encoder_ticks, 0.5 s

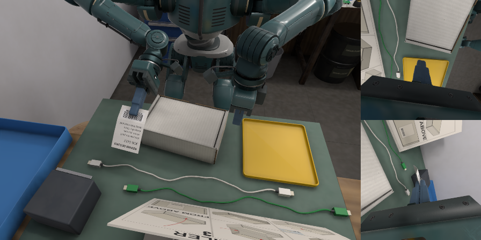R joints 114 28 -118 108 -143 71 15, 605 -120 164, 90 -11 -43, 42 -6 90, 0. L joints 114 20 -115 63 -62 86 -61, 575 145 146, 1 -1 -100, -99 15 -1, 0. Torso joints 293. Base. Camera 994 70 585, -66 -12 -74, -17 99 -1
3345,2367,706,3277,419,2860,2221,0,3347,2273,740,2770,1338,3024,1354,0,293,0,0,2048

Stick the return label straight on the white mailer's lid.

3330,2182,773,3322,492,3063,2340,0,3346,2273,740,2771,1338,3022,1354,0,294,0,0,2048
